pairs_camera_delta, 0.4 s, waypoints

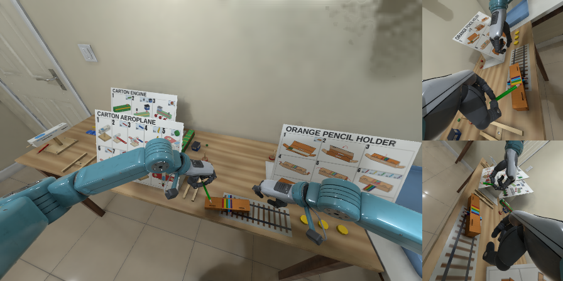R 188 206 493, 1 62 78, -77 -49 41, 5, tips 17 33 106, 18 62 108, 6 43 74. L -26 159 508, 1 74 67, -90 30 -32, 0, tips 18 -37 106, 19 -53 108, 6 -44 66. Base. Head 3 41. Camera 570, 0 -75 -66

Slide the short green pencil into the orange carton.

R: position x=+0 y=+0 z=+0 rotation rx=+0.0 ry=-0.1 rz=+0.1 grip=+1 thumb thumb_x=+0 thumb_y=+0 thumb_z=+0 index index_x=+0 index_y=-1 index_z=+0 middle middle_x=+0 middle_y=+0 middle_z=+0 | L: position x=+74 y=+8 z=+39 rotation rx=-3.9 ry=+11.4 rz=+10.9 thumb thumb_x=+1 thumb_y=-5 thumb_z=-3 index index_x=+1 index_y=+6 index_z=-3 middle middle_x=+0 middle_y=-1 middle_z=-2
